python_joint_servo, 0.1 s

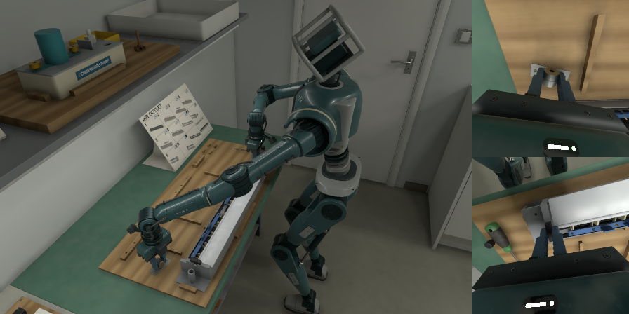R joints 71 4 -88 108 -107 97 -77, 298 66 914, 0 0 -100, 0 100 0, 11. L joints 71 59 -92 26 102 -74 130, 442 666 849, 0 0 -100, -27 -96 0, 27. Torso joints 418. Base. Camera -116 1262 1828, 32 -75 -58, -93 -37 -3
right.servo_j([1.245, 0.065, -1.532, 1.877, -1.874, 1.687, -1.350])
right.gripper.move(0.011)
left.servo_j([1.246, 1.036, -1.601, 0.459, 1.778, -1.287, 2.262])
left.gripper.move(0.027)
torso.move(0.418)
base.move(0.000, 0.000, 0.000)

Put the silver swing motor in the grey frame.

right.servo_j([1.234, 0.066, -1.547, 1.867, -1.887, 1.673, -1.357])
right.gripper.move(0.000)
left.servo_j([1.245, 1.029, -1.601, 0.445, 1.779, -1.289, 2.255])
left.gripper.move(0.000)
